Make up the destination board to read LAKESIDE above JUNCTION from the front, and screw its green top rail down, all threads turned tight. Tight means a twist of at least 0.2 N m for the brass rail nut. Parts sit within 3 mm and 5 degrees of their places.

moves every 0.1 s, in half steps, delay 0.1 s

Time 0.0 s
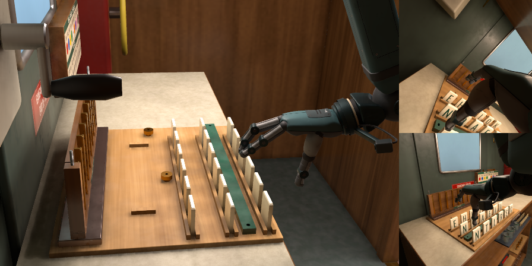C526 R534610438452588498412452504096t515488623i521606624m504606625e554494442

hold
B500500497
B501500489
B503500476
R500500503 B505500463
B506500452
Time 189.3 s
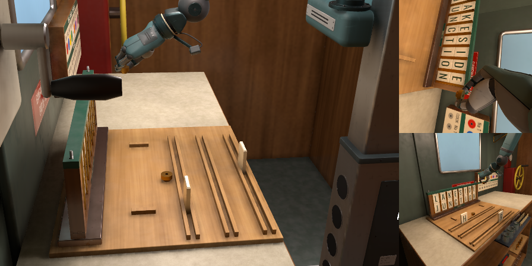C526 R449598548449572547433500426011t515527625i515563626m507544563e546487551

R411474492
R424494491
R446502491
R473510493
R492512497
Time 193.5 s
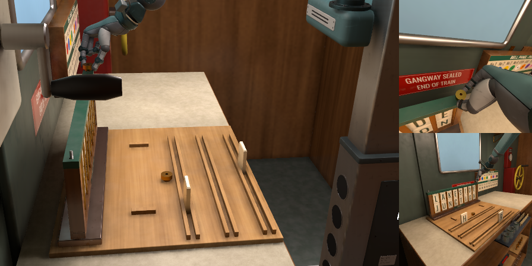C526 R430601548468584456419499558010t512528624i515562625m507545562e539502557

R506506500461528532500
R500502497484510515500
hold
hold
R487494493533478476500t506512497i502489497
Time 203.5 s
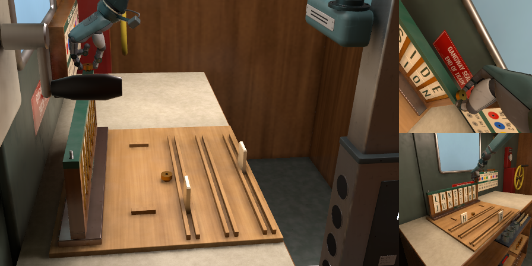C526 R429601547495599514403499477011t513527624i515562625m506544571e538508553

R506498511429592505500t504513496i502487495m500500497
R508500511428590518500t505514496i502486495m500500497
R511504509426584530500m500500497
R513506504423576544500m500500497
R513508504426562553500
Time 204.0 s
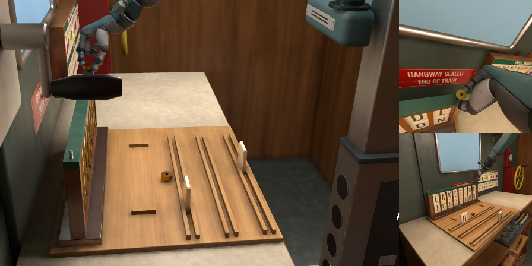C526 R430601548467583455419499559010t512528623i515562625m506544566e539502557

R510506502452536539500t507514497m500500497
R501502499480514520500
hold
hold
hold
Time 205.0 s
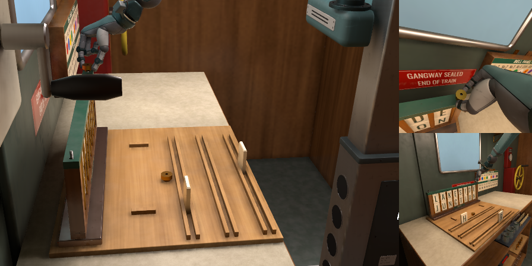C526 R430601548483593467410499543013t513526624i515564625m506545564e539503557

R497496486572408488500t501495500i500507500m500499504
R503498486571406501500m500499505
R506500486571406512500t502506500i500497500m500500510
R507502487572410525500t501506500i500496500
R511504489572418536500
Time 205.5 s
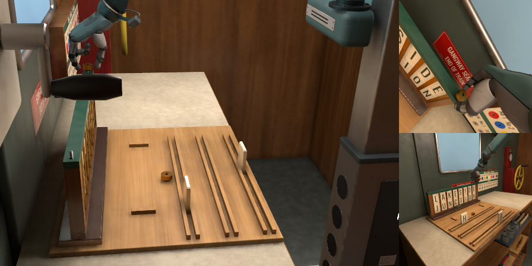C526 R429601547484594529411499455014t515526624i515567625m507543573e538506552

R514508492572428553500t501504500i500496500
R514510494563444556500t500499500
R504502499515486513500i500496500
R491494503465532464500t500503499i500498499
R486488508434562447500t501510498i501492497m500500497
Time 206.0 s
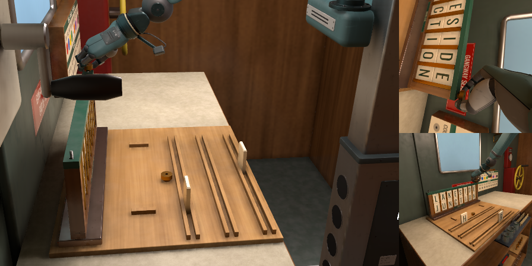C526 R430601546458580544427499432013t515526624i515564625m507544574e539502551

R490492510428578453500t501516496i502488496
R491494511428586467500t502515496i502487496m500500497
R496496513429590479500i502487496m500500497
R498498513429592494500i502487496m500500497
R504500513429594505500m500500497
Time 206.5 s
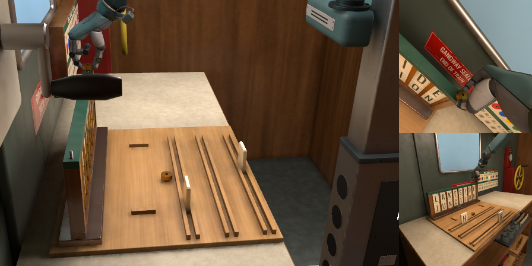C526 R429601547499600502400499493010t514529624i516563625m507544570e537509554

R507502513428590518500m500500497
R510506510425584529500
R511508509423574544500m500500497
R513510507432558547500t503511497i501490497
R503502503484514513500t501504499i500497499m500500501
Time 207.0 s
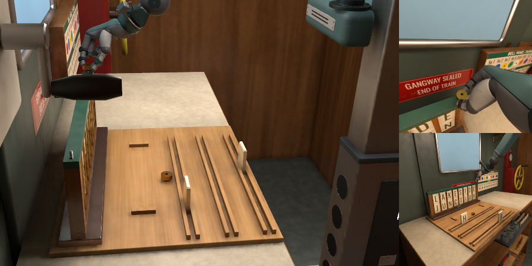C526 R430601548460578452422499563010t514529624i516563625m507544566e539502557

R492496497538468471500t500499500i500501500
R487490493571436455500t499497500i500503500
R489492491577420461500t499496500i500504500
R492494489575414474500
R496496487571410487500
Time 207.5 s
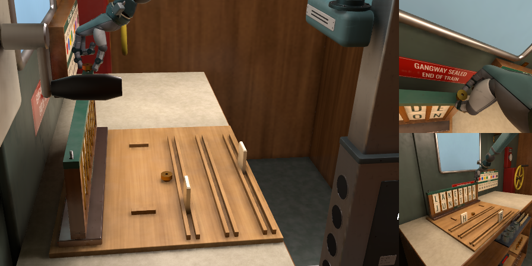C526 R429601547495599484402498519017t514524624i516567625m507544567e538507556

R500496486571408501500t500499500i500502500m500500502
R506500486571408512500t502505501i500498501m499500507
R509502489572412525500
R511504489572416536500
R514508492573426552500t501500500i500495500
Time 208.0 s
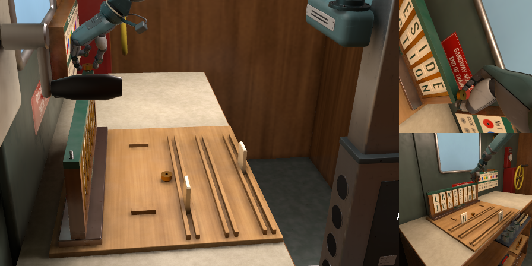C526 R430601547478592533414498449014t515526625i516567626m506544574e538506553

R514510494563444556500i500494500
R506502500514486514500i500496500
R493494504464532466500t500508498i500494498m500500499
R484488510434562447500t501514497i502489496m500500497
R489492511428578453500t501518495i502485494
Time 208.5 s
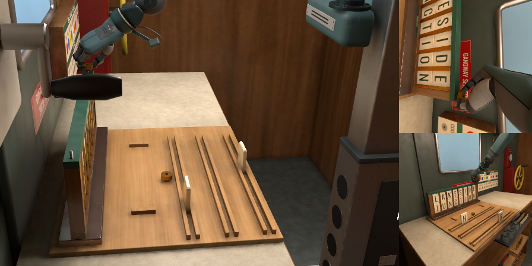C526 R430601546464584541423498436012t515527624i515564626m506544574e539502551

R491494511428586467500m500500497
R496496513429590479500i502485495m500500497
R498498513431592492500m500500497
R503500514429594505500m500500497
R507502513428590518500
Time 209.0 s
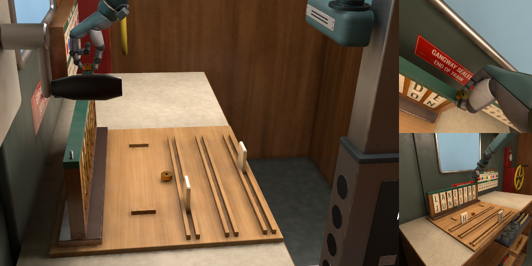C526 R429601547496599484402499518010t515528624i515563625m506544569e538507556

R511504511426584530500m500500497
R514508509423574544500
R514510509425562552500t503517496m500500497
R510506504450536538500
Rt504516495m500500497
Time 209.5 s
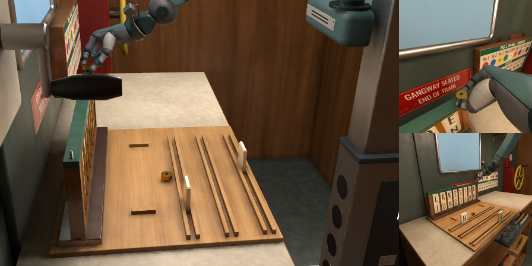C526 R430602548447566447429500570010t514529624i515563625m506544565e539504557

R500500500497502503500
hold
R499498501504496496500t503512497i502489497m500501500
R493494499531478475500t501504499i501496499m500500501
R487490496558454454500t500499500i500501500
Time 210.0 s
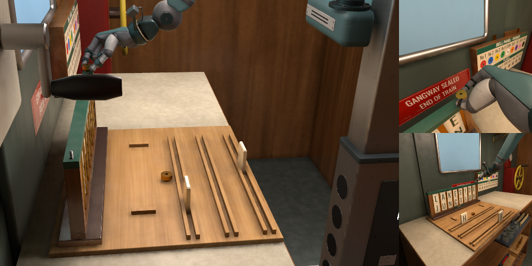C526 R430602548448568447428500570011t515528624i516563625m506545563e539504557

R486488491575434451500t499497500i500504500
R487492490577420461500t499496500i499506500
R493494490574414475500t500495500i500507500m500500502
R499496487571410487500t500496500m500499507
R502498484571406501500t500498500i500502500m500498508
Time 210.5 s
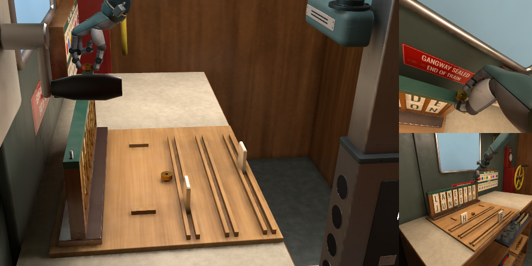C526 R429601547498600495400499503020t515522624i515571625m506544566e538508555

R504502484571406512500t501507500i500496500m500500508
R509504489570412526500t501507500
R513506490570418537500
R516508493573426552500t500500499i500496500
R514508494565444554500t500499500i500496500
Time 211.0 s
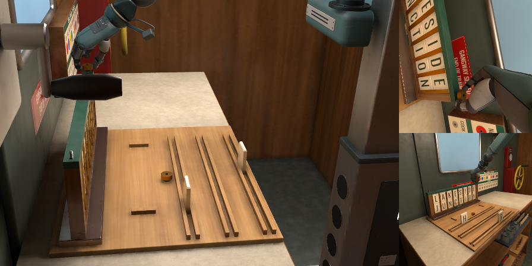C526 R430601546466585540422498437014t515527625i516567625m506544574e539504552

R504502499515486513500i500496500
R490494504464532466500t500503499i500498499
R484488510434564447500t501510498i501492498m500500498
R489492511428578453500t501515496i502487496m500500497
R493494510428586467500t501512497i501488496
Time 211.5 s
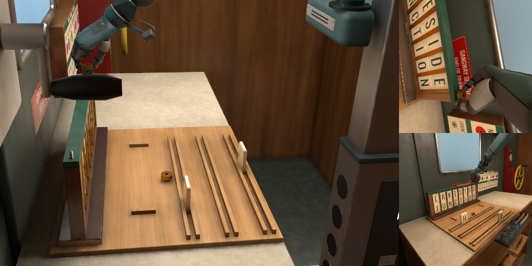C526 R429601547478592534415498448011t515528624i516565625m506544573e539504552

R496496510429590479500t501510498i501490497m500500497
R500496511431592492500t502508498i501493498m500500497
R504498513429592505500t504510498i502491498m500500497
R508502511428590518500t504512497i501490497m500500497
R510504510426584530500t505513497i502489497m500500497
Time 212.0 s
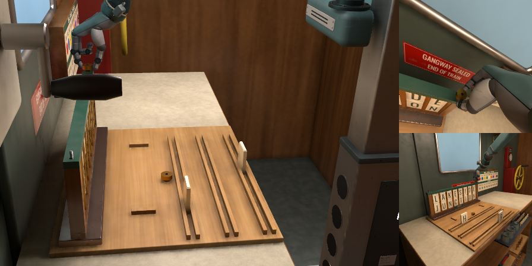C526 R430601548489596473406499534010t513528624i516563625m506544568e538505556

R513508507423574544500t505514496i501488496m500500497
R513508504432558550500t504511497i501491497
R501500499483514514500t501504499i500497499m500500501
R489492494538468471500t500498500i500501500
R485488490571436455500t499496500i500503500m500500502
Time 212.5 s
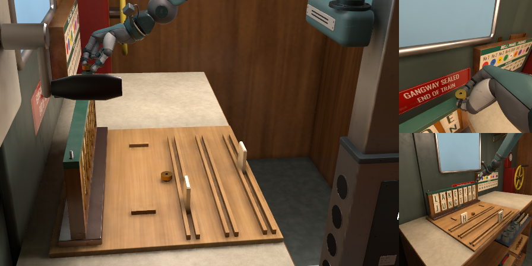C526 R430602548465582455420499560012t513527624i515564625m506544566e539503557

R489492489575420463500t500496500i500505500
R494494489574412475500
R497496489572408488500t501498500m500500501
R502498487571406501500t502499500i500502500m500500502
R506500486571408512500t503505501i500498501m500500507
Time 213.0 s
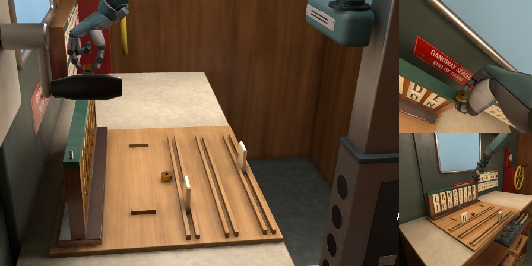C526 R429601547499600501400499494018t513523624i515569625m506544568e537509555

R509502486569412525500t502504501
R511504489570418537500t501504500i500497500
R514510492573426552500t500505500i500494500
R514510494565444554500t500501500
R504502499517486514500i500495500
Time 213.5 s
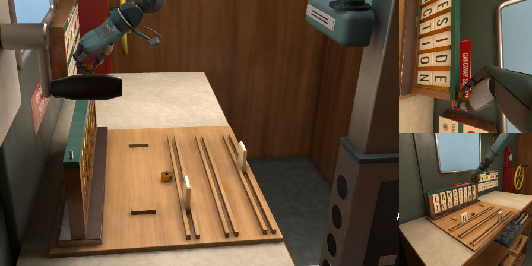C526 R430602546452575545430499429012t515527625i515566626m507544574e539503551

R490494504464532466500t500504499
R486488508434564447500t501511497i502490497m500500497
R490490510428578453500t501517495i502486495
R491494511428586467500t501517495i502486495m500500497
R496496513429590479500t502517495i502485495m500500497
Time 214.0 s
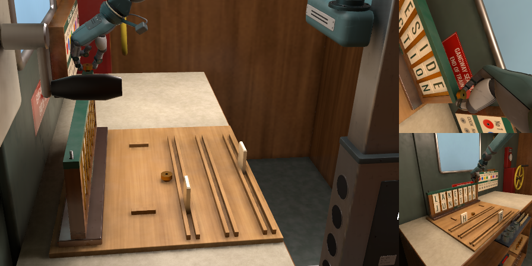C526 R429601547493598519405499469010t514529624i515563625m507544572e538508553

R498496513429592494500m500500497
R503500514429592505500m500500497
R507502513428590518500m500500497
R511504511425584529500
R511508509423574544500t504517495m500500497
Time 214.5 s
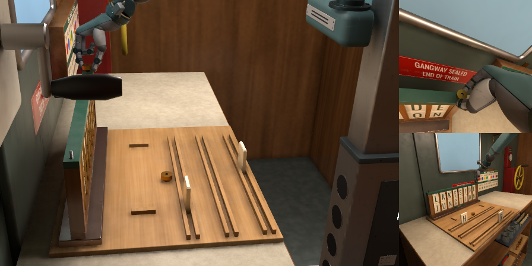C526 R430601547484593468409498541010t513529624i515563625m507544568e538505556

R513510507427560552500
R511506506450536538500m500500497
hold
hold
R500498500500500500500m500501498
